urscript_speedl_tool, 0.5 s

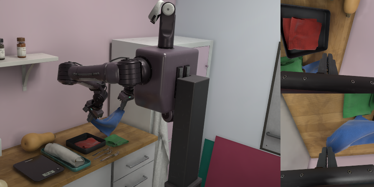R -81 650 1907, -28 93 24, -64 1 -77, 2. L -263 667 1709, -35 84 42, -67 -54 52, 2. Base. Camera 1708, 2 27 96, 100 -6 0

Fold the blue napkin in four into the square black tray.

speedl(in_tool([-0.007, 0.000, 0.035, 0.00, 0.00, 0.00]), a=5) # right
rq_move(248) # right
speedl(in_tool([0.004, 0.002, 0.034, 0.00, 0.00, 0.00]), a=5) # left
rq_move(249) # left
set_base([0.000, 0.000, 0.000])
